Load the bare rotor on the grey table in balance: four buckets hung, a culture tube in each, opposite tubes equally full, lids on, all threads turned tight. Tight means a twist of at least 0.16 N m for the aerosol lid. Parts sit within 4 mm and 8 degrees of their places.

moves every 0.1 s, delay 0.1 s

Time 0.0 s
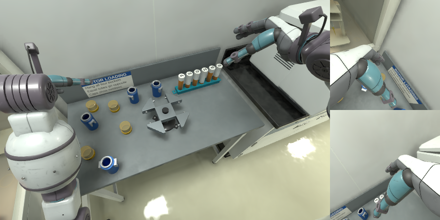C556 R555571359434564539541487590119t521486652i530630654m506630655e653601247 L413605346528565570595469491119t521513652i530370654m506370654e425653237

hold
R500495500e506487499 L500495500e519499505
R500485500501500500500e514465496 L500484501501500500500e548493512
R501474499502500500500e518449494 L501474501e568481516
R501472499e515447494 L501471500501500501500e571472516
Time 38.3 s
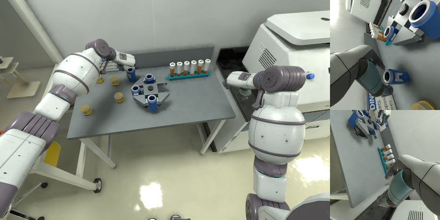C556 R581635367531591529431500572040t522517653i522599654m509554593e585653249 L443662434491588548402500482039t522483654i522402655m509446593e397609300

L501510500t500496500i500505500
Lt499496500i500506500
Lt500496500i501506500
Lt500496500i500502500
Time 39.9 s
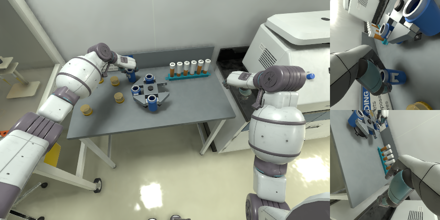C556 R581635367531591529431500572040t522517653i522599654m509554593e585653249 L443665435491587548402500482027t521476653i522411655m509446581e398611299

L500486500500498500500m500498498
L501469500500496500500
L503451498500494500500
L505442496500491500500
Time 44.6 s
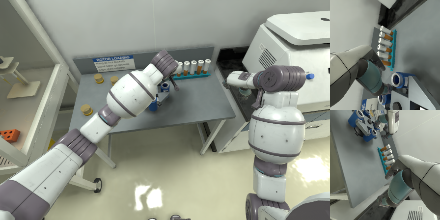C556 R581635368531590530431500572040t522517653i522599654m509554593e585653249 L501647404463588529436498423030t521477653i522408655m509446592e422628294

L517496560501490500500t500497500i500504500m500500501
L517499560502490500500t500503500i500497500e544471533
L516499557502491500500i500498500
L513499547502493500500
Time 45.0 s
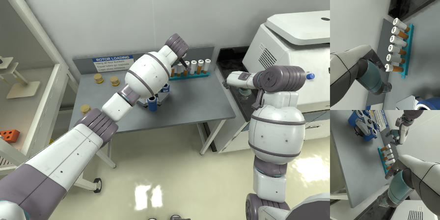C556 R581635368531591529431500572040t522517653i522599654m509554593e585653249 L508646429458588523448498414026t521474653i522411655m509446593e441617308

L510499535502495500500e526473520
L505500519e511483512
L501499507e501494504
L499501500501500499500
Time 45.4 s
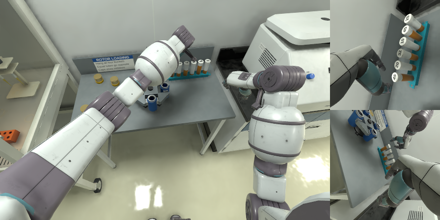C556 R581635368531591529431500572040t522517653i522599654m509554593e585653249 L511646441457587521454499411028t521476653i522409655m509446593e453606317

L499500500
hold
hold
hold
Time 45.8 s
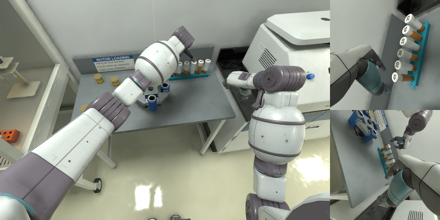C556 R581635368531591529431500572040t522517653i522599654m509554593e585653249 L511646441457588522454500411028t521476653i522409655m509446593e452606317

L500501500
L500501500
hold
hold
L500513500e495496503
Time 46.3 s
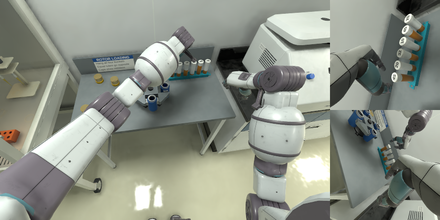C556 R581635368531591529431500572040t522517653i522599654m509554593e585653249 L511646441457588522454500411028t521476653i522409655m509446593e453606317

L500526500t500498500i500502500e494497502
L499529500t500495500i500505500e498502499
L500522500500500500500
L500512500t500496500i501505500
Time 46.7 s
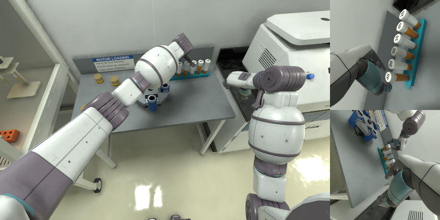C556 R581635368531591529431500572040t522517653i522599654m509554593e585653249 L511655441457588522454500411025t522474653i522411655m509446593e451606317

Lt500497500i501505500
L500500500t500497500i501505500
Lt500497500i500505500
Lt500501500i500501500
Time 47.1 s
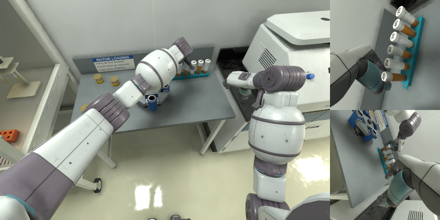C556 R581635368531591529431500572040t522517653i522599654m509554593e585653249 L511658441457587522454500411017t522469653i523417655m509446593e452607317

Lt500495499i500506499m500500499
Lt501488498i502511497m500501496
Lt501483496i502515495
Li502514496m500500496
Lt501483496i502515496m500500496
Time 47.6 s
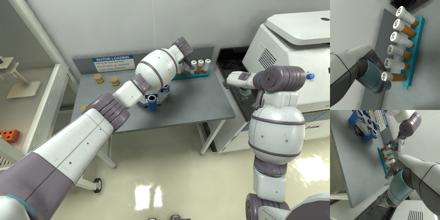C556 R581635368531591529431500572040t522517653i522599654m509554593e585653249 L511658441457587522454500411015t521468653i523420654m509446589e452607317

Lm500500496
Lm500500496
Lm500500496
hold
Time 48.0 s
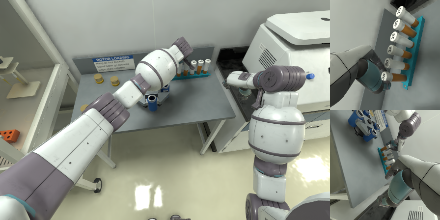C556 R581635368531591529431500572040t522517653i522599654m509554593e585653249 L511658441457587522454500411014t521468653i523419655m509446584e452607317

Lt502484496m500500497
L500499500
L500490500m500499498
L500475500
L498458498m500498498
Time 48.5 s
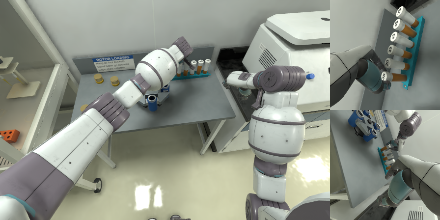C556 R581635368531591529431500572040t522517653i522599654m509554593e585653249 L511656441457587522454500411015t521468653i523419655m509446580e452606317

L496446495
L488445489e478491506
L478450479e467497501
L466464468e457507493
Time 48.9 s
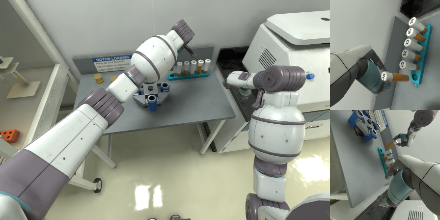C556 R581635368530591530431500572040t522517653i522599654m509554593e585653249 L509636439457587523454500411016t521467653i523419655m509444578e446603319

L458477461
L453491457
L452498456
L452501455
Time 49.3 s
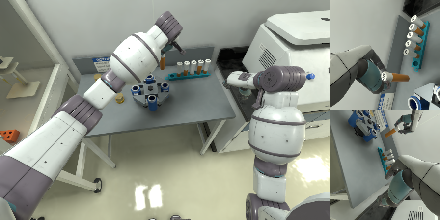C556 R581635367530591529431500572040t522517653i522599654m509554593e585653249 L493624423457587523454501411016t521467653i523419655m509444578e426608313

L453501455498499500500
L453502455e451510468
L453501456e451507467
L458502461e457505468
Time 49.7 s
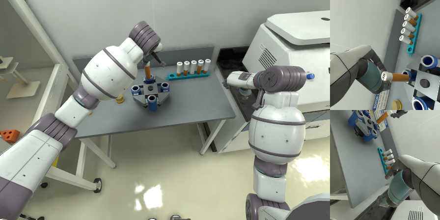C556 R581635368530591529431500572040t522517653i522599654m509554593e585653249 L473624404457588523454501411016t521467653i523419655m509444578e405615299

L467502469e467503474
L479501480
L491502491
hold
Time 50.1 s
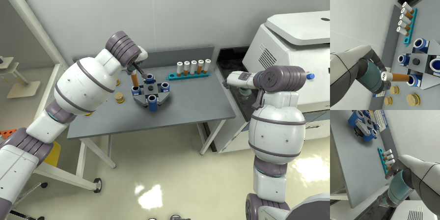C556 R581634368531591530431500572040t522517653i522599654m509554593e585653249 L460624391457588523454500411016t521467653i523419655m509444578e390617288

hold
hold
hold
L499507499
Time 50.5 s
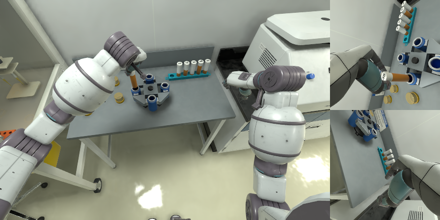C556 R581635368531591529431500572040t522517653i522599654m509554593e585653249 L459625390457588522454499411016t521467653i523419655m509444578e390617287

L500516499501500500500
L500525499
L500528500
L500530500
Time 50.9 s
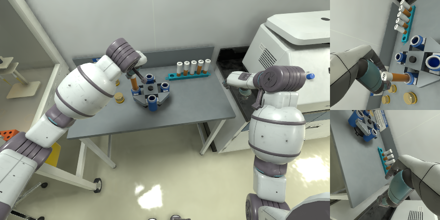C556 R581635368531591529431500572040t522517653i522599654m509554593e585653249 L459631390457587522454500411016t521467653i523419655m509444578e390619285

L500530500
L500527500
L500524500
L500521500
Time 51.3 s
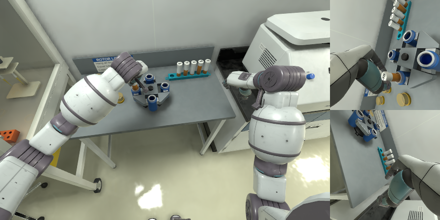C556 R581635368531591529431500572040t522517653i522599654m509554593e585653249 L459643390457587522454500411016t521467653i523419655m509444578e390623280

L500518499
L501510499
L500503500
hold
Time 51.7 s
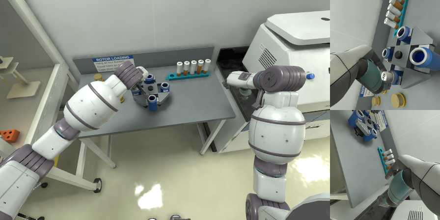C556 R581635368531591529431500572040t522517653i522599654m509554593e585653249 L459650390457587522454500411016t521467653i523419655m509444578e391625278

L500501500
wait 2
R495494515500501500500t500503500i500497500 Lt501492498i501508498
R490489531500502500500t500505500i500495500 Lt501500500i500501500
R485489546501503499500i500495500e490491544 Lt500501500i500499500
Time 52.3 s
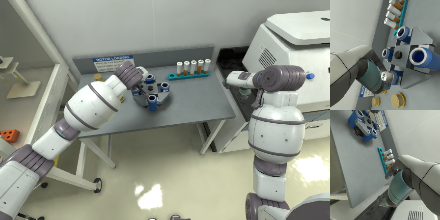C556 R581634370531591529431500572039t522517653i522599654m509554593e585652251 L459650390457587522454500411016t521468653i523419655m509444578e391625278

R483495554501503499500t499504500i500495500e485490545
R481498557501503499500t499504500i500496500e483488545 Lt500501500i500499500
R481498557502503499500t499500500i500499500e483486543 Li500499500
R480499557502503499500t501506499i501493499m500500498e499481539 L500497500t500505500i499495500m500500501
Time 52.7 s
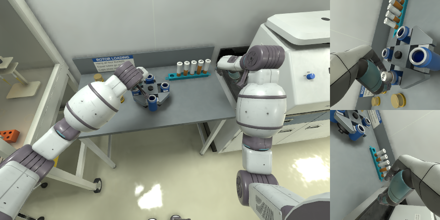C556 R574631391533590528434501575030t521523653i522592655m509554593e579648270 L459650390457587522454500411019t521470653i523417655m509444578e391625277

R480500557502503499500t500501500i500499500m499500500e505479539 L499491499t500505500i499494500m500501506
R483499557502503499500t500503500i500497500e495478539 L497477498500497499500t500503500m500501507e496493506
R482502557502503499500t500499500i500503500m500500501e488479538 L492468493499494499500t501500500i500499500m500500507
R480500557502503499500i500502500e498473538 L477465482500490499500t501502500i500497500m499500507
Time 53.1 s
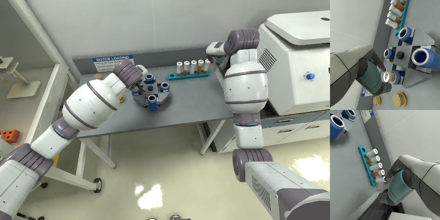C556 R565631418536589527439501579026t521525653i522589654m508554593e576636292 L458644389457588521457501410026t521474653i522411655m509445584e389623279

R480504556502503499500t500499500e496473536 L464475467499487498500t500506500i499493500m499500506
R482513553502503499500e489478531 L456487459499486498500t500509501i499490500m500501505
R483522548503503499500e494480526 L452494458499487499500t500508501m500500502
R488532533502503499500e499489513 L451500458499488499500t500505500m500500502
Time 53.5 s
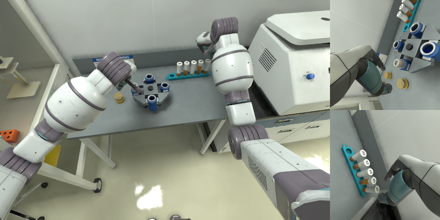C556 R558633439539588526443501582028t521525653i522591654m509554593e573628304 L446635377456589514471501404034t521479653i521404655m508445591e382622273

R495534518502502500500e497498502 L452500458499488499500i500498500m500500501
R498524507502501500500e497504496 L453501456499488499500
R499509501 L452500456499488499500
L452500457499488499500
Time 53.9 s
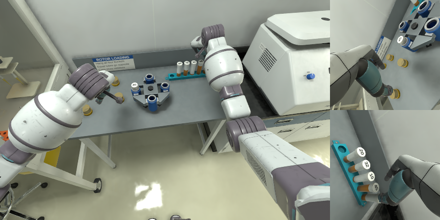C556 R555646448541588525446501584028t521525653i522591654m509554593e572624308 L426635359456590506488501401041t521484653i521400655m508445593e367619254

L454501460499488499500
L463502467499490499500
L473501476499493500500
L486501488499496500500
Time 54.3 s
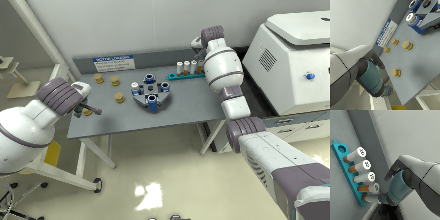C556 R555645448541587526446500584028t521525653i522591654m509554593e572625308 L408634342458591500504501400041t521484653i521400655m508445593e355611235

L495501496
hold
hold
hold
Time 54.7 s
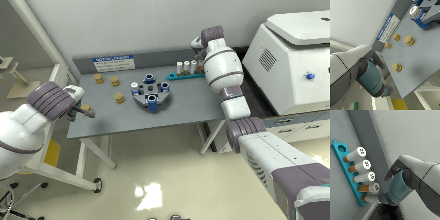C556 R555646448541587526446500584028t521525653i522591654m509554593e572625307 L404635338458591497507500400041t521484653i521400655m508445593e353609231

hold
hold
R500500499
hold
R500500500
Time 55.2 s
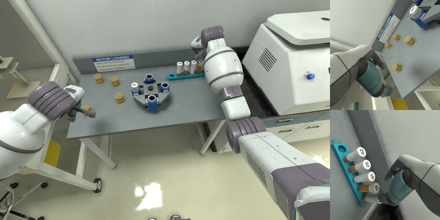C556 R554645448541587526446500584028t521525653i522591654m509554593e572625307 L404635338458591497507500400041t521484653i521400655m508445593e353609231

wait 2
R500512501
R500524503t500502500i500499500
R500529502t500505500i500496500
R500522501
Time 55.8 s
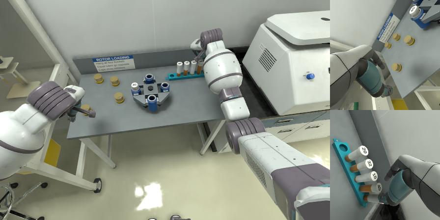C556 R554650449541587526446500584027t521525653i522591654m509554593e572626307 L404635338458591497507500400041t521484653i521400655m508445593e353609232

R500512500t500504500i500496500
Rt500504500i500496500
R500500500
Rt500503500i500496500
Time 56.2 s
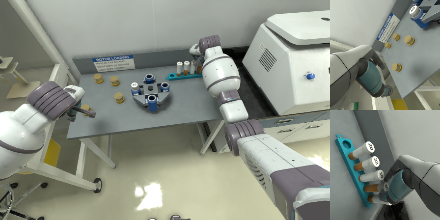C556 R554656449541587526446500584019t521530653i522586654m509554593e571627306 L404635338458591497507500400041t521484653i521400655m508445593e353609231

R500501500500500501500t500504500i501496500
Rt500499500
Rt500504499i500496499m500500499
Rt501510498i501492498m500499496
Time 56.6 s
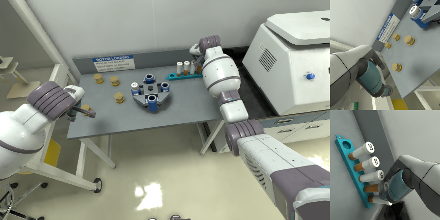C556 R554656449540588526446500584016t521532653i523584655m509554593e571627306 L404635338458591497507500400041t521484653i521400655m508445593e353609231

Rt501515496i501488497
Ri502488497m500500496
R500491500t501515497i502486497m500500496
R500475500m500500496
